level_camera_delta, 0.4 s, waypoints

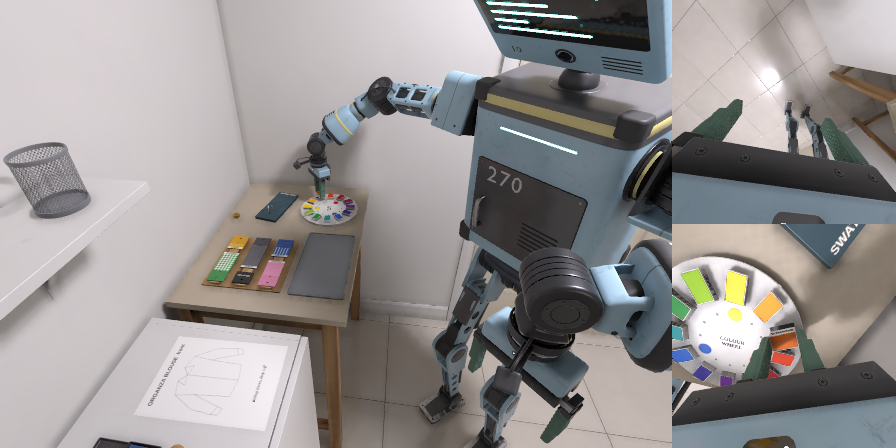R -84 742 1298, 1 100 0, -45 0 89, 35. L 233 498 283, 0 100 0, -53 0 85, 110. Base. Camera 786, -1 57 82, 100 3 0

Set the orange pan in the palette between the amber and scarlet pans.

R499512499500500500498 L500500500 B500500500
